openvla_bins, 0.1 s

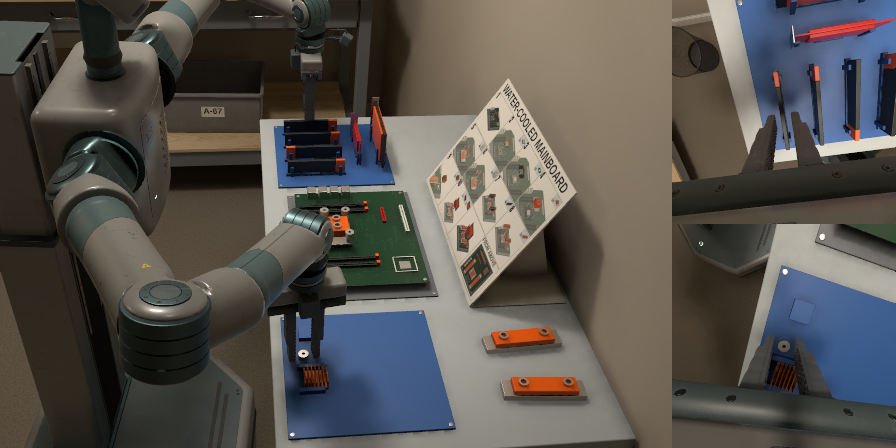R -57 219 1323, -4 78 62, 97 -13 22, 31. L -66 -277 1880, -4 79 61, 10 62 -78, 23. Base. Camera 1863, 4 -79 -61

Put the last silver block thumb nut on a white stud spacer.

128 128 128 128 128 128 23 128 128 128 128 128 128 46 128 128 128
